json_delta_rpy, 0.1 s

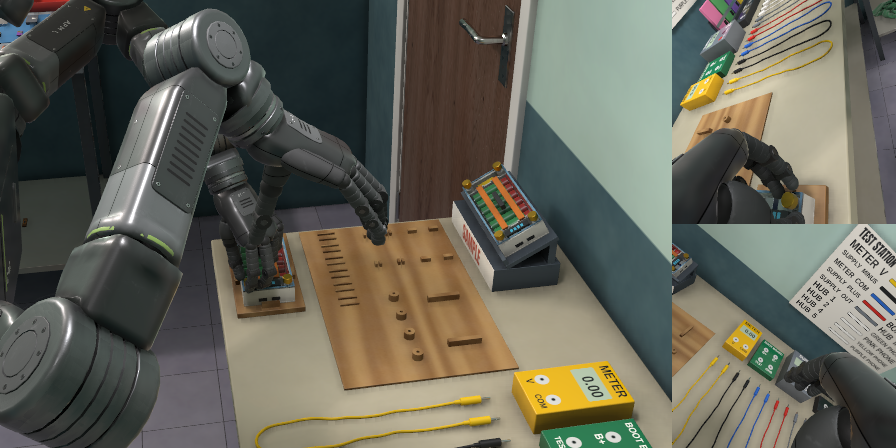R 434 -228 358, 0 0 -100, 100 0 0, 96, tips 15 -12 123, 21 106 124, 4 106 125, -13 107 122, -28 104 102. L 394 143 51, 0 0 -100, -51 86 0, 19, tips 15 -30 124, 24 -64 126, 6 -64 125, -10 -40 64, -21 -39 58. Base. Camera 300 -1028 856, 16 84 -52, 98 -19 0

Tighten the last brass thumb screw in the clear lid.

{"left": {"grip": 0.19, "index": {"index_x": 0.0, "index_y": 1.5, "index_z": 0.0}, "middle": {"middle_x": -0.4, "middle_y": 1.0, "middle_z": 0.0}, "ring": {"ring_x": 0.1, "ring_y": 0.3, "ring_z": 1.5}, "little": {"little_x": -0.3, "little_y": 0.0, "little_z": 1.0}}}
